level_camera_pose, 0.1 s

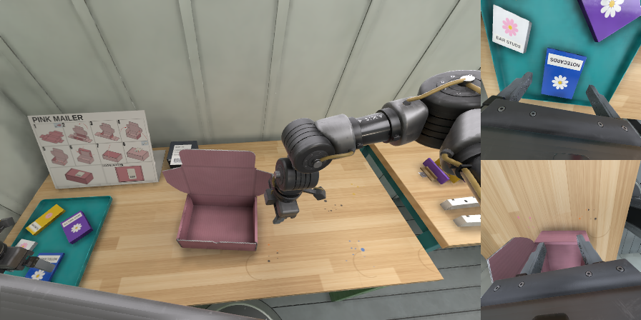R 102 552 279, -9 99 9, 13 11 -99, 60. L -626 660 145, 0 100 0, 100 0 -1, 105. Base. Head 8 49. Camera 715, 0 76 65, 100 0 0
R526638320491599509513511401060 L343665286500600500600500499105 B500500500 E500500

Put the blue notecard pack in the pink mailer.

R526638320492599509513510401060 L343673287500600500600500498105
